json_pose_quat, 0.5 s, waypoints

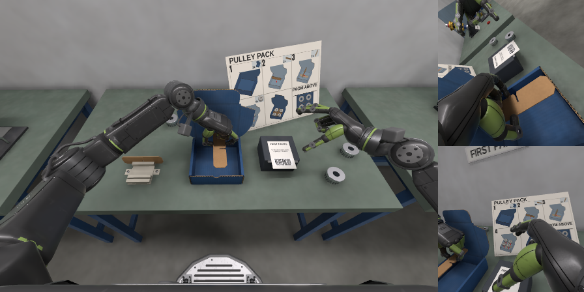R 462 -247 199, 23 77 -60, 94 0 35, 96, tips 15 -12 123, 24 105 124, 6 106 125, -10 40 66, -21 39 61. L 481 -4 100, 0 0 -100, -3 100 0, 23, tips 17 -20 107, 17 -72 108, 6 -45 63, -10 -43 56, -22 -42 51. Base. Head 0 52. Camera 98 -2 581, 62 0 -78, 0 -100 0
{"right": {"position": [0.462, -0.247, 0.199], "rotation": [0.181, -0.579, -0.682, -0.408], "gripper": 0.096, "thumb": [0.015, -0.012, 0.123], "index": [0.024, 0.105, 0.124], "middle": [0.006, 0.106, 0.125], "ring": [-0.010, 0.040, 0.066], "little": [-0.021, 0.039, 0.061]}, "left": {"position": [0.481, -0.004, 0.100], "rotation": [0.000, -0.017, 1.000, -0.001], "gripper": 0.023, "thumb": [0.017, -0.020, 0.107], "index": [0.017, -0.072, 0.108], "middle": [0.006, -0.045, 0.063], "ring": [-0.010, -0.043, 0.056], "little": [-0.022, -0.042, 0.051]}, "base": [0.000, 0.000, 0.000], "head": [0.000, 0.900]}

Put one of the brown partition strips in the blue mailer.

{"right": {"position": [0.460, -0.240, 0.204], "rotation": [0.178, -0.578, -0.693, -0.392], "gripper": 0.078, "thumb": [0.015, 0.000, 0.124], "index": [0.024, 0.090, 0.125], "middle": [0.006, 0.093, 0.125], "ring": [-0.010, 0.041, 0.066]}, "left": {"position": [0.477, -0.005, 0.107], "rotation": [0.035, -0.057, 0.998, -0.018], "gripper": 0.008, "thumb": [0.017, -0.026, 0.105], "index": [0.018, -0.066, 0.106], "middle": [0.006, -0.044, 0.063], "little": [-0.021, -0.041, 0.051]}}
